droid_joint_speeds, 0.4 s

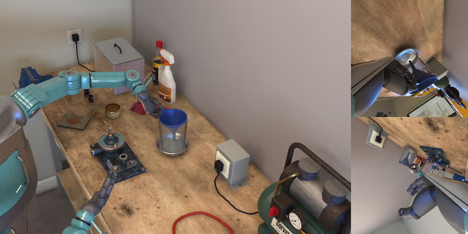R joints 72 11 -99 74 -136 -49 48, 482 145 222, 22 48 85, -28 86 -42, 50, tips 15 14 124, 21 79 125, 4 79 125. L joints -27 72 36 61 143 -67 96, 428 641 165, 87 -44 24, -20 15 97, 0, tips 16 -34 125, 25 -47 125, 4 -50 126. Torso joints 334. Camera 1099 -719 1269, -33 73 -60, 91 42 2

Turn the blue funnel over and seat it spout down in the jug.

[0.00, 0.00, 0.00, 0.00, 0.00, 0.00, 0.00, 0.48, 0.000, 0.000, 0.000, 0.000, 0.000, 0.000, 0.000, 0.000, 0.000, 0.05, -0.02, 0.00, 0.00, -0.06, -0.02, 0.02, 0.91, -0.002, 0.015, -0.001, 0.001, -0.026, 0.000, 0.000, -0.022, 0.000, 0.000]
